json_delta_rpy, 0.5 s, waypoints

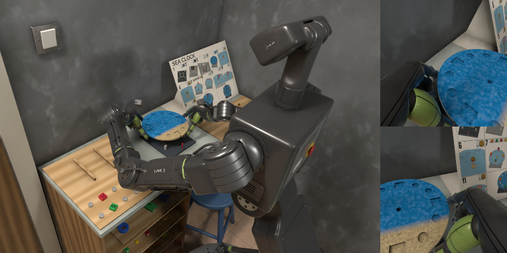R 450 -171 68, 41 39 -82, 75 -66 6, 67, tips 14 -7 124, 16 107 123, 7 44 74, -10 40 66, -21 39 60. L 565 -33 58, -37 -46 -81, -79 61 1, 64, tips 15 7 124, 15 -100 125, 6 -44 74, -10 -41 66, -22 -39 59. Base. Camera -164 679 864, 45 -65 -61, -77 -63 9

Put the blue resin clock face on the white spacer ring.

{"right": {"position": {"x": 1.6, "y": 1.4, "z": 2.8}, "rotation": {"roll": -0.1, "pitch": -1.6, "yaw": -0.1}, "thumb": {"thumb_x": 2.6, "thumb_y": 1.2, "thumb_z": -0.2}, "index": {"index_x": 0.4, "index_y": 2.7, "index_z": -3.0}, "middle": {"middle_x": 0.0, "middle_y": 0.0, "middle_z": 0.1}, "ring": {"ring_x": -0.1, "ring_y": 0.0, "ring_z": 0.1}, "little": {"little_x": 0.9, "little_y": 0.4, "little_z": -0.3}}, "left": {"position": {"x": 0.4, "y": -2.2, "z": 4.3}, "rotation": {"roll": 0.5, "pitch": -1.0, "yaw": -0.1}, "grip": 0.65, "thumb": {"thumb_x": 0.2, "thumb_y": -0.3, "thumb_z": -0.5}, "index": {"index_x": 1.8, "index_y": 0.9, "index_z": 0.2}, "middle": {"middle_x": 0.0, "middle_y": 0.0, "middle_z": 0.1}, "ring": {"ring_x": 0.0, "ring_y": 0.0, "ring_z": -0.5}, "little": {"little_x": 0.2, "little_y": 0.0, "little_z": 0.0}}, "base": {"forward": 0.0, "left": -0.2, "turn_left": 0.0}}
